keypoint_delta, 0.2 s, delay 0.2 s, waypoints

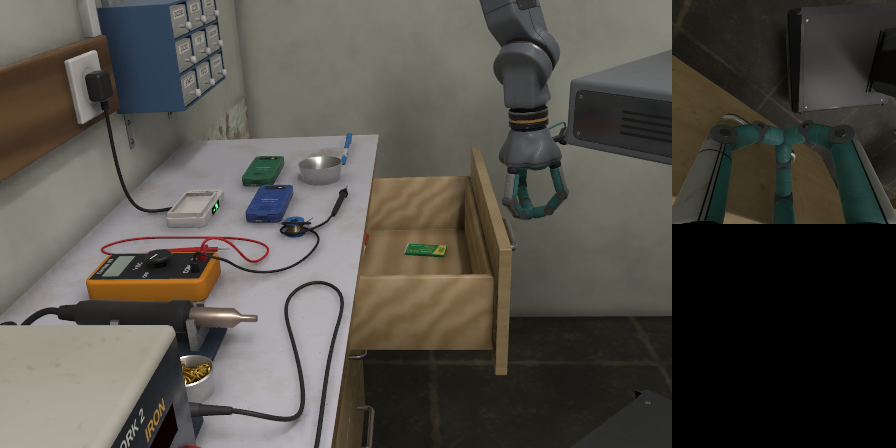R 291 442 1018, 6 100 -6, 9 -7 -99, 0, tips 0 -8 133, 6 3 133, -6 3 134. Camera 552, -3 39 92, 100 7 0

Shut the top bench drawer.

R504530491467498517477502519t500503498i496498498m504498496
